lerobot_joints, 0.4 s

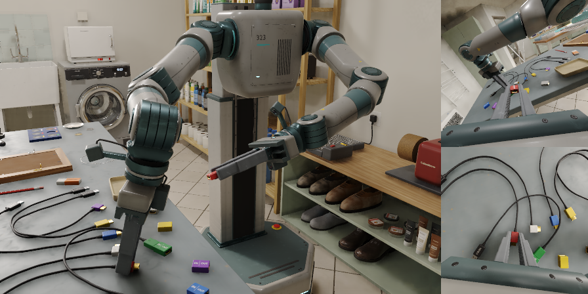R joints 68 44 -47 38 -136 97 -76, 673 -690 17, -12 -23 -97, -87 49 -1, 20. L joints 72 -14 -96 58 -23 14 78, 591 -459 113, 3 -98 -21, -95 4 -30, 21. Torso joints 649. Camera 1269 -809 418, -84 44 -31, 46 89 -1
{"right_j1.pos": 68.4, "right_j2.pos": 44.5, "right_j3.pos": -46.9, "right_j4.pos": 38.0, "right_j5.pos": -135.8, "right_j6.pos": 97.1, "right_j7.pos": -75.6, "right_grip.pos": 15, "left_j1.pos": 72.3, "left_j2.pos": -14.0, "left_j3.pos": -95.6, "left_j4.pos": 57.8, "left_j5.pos": -22.6, "left_j6.pos": 14.4, "left_j7.pos": 77.6, "left_grip.pos": 17, "t1.pos": 648.8}

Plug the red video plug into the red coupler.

{"right_j1.pos": 68.4, "right_j2.pos": 45.0, "right_j3.pos": -46.8, "right_j4.pos": 39.6, "right_j5.pos": -135.5, "right_j6.pos": 98.3, "right_j7.pos": -75.1, "right_grip.pos": 0, "left_j1.pos": 72.3, "left_j2.pos": -14.0, "left_j3.pos": -95.6, "left_j4.pos": 57.8, "left_j5.pos": -22.6, "left_j6.pos": 14.4, "left_j7.pos": 77.6, "left_grip.pos": 0, "t1.pos": 648.9}
